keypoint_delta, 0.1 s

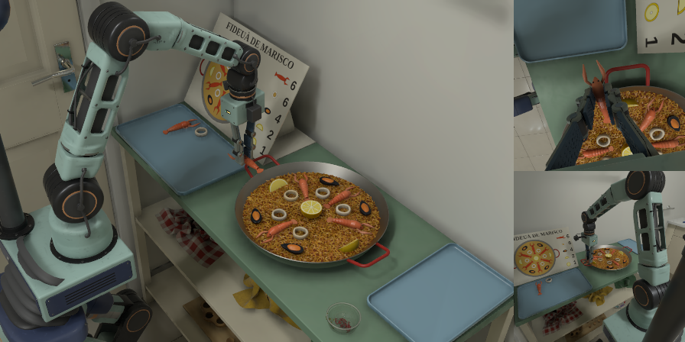R -32 1010 1369, 1 100 1, 73 -1 68, 18. Base. Camera 1898, 0 61 79, 100 0 0

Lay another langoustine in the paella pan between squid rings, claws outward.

R521504472508499498493500499 B500500500
